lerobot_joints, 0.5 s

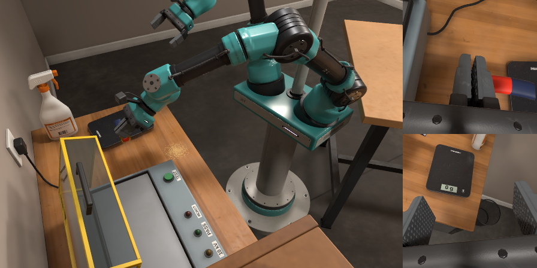R joints -10 -5 123 88 -24 55, 494 -272 1185, 87 -10 -49, 12 -91 39, 94. L joints -22 52 70 113 -21 56, 804 -71 1034, 79 -17 -59, -22 -98 -1, 4. Camera 1032 600 1659, -45 -56 -69, -77 63 -1
{"right_j1.pos": -9.6, "right_j2.pos": -4.5, "right_j3.pos": 123.0, "right_j4.pos": 88.5, "right_j5.pos": -23.9, "right_j6.pos": 54.8, "right_grip.pos": 100, "left_j1.pos": -21.5, "left_j2.pos": 51.6, "left_j3.pos": 70.3, "left_j4.pos": 112.7, "left_j5.pos": -20.7, "left_j6.pos": 55.7, "left_grip.pos": 4}

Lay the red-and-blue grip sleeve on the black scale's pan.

{"right_j1.pos": -9.6, "right_j2.pos": -4.5, "right_j3.pos": 123.0, "right_j4.pos": 88.5, "right_j5.pos": -23.8, "right_j6.pos": 54.9, "right_grip.pos": 100, "left_j1.pos": -25.1, "left_j2.pos": 58.6, "left_j3.pos": 66.4, "left_j4.pos": 124.3, "left_j5.pos": -10.1, "left_j6.pos": 38.8, "left_grip.pos": 0}
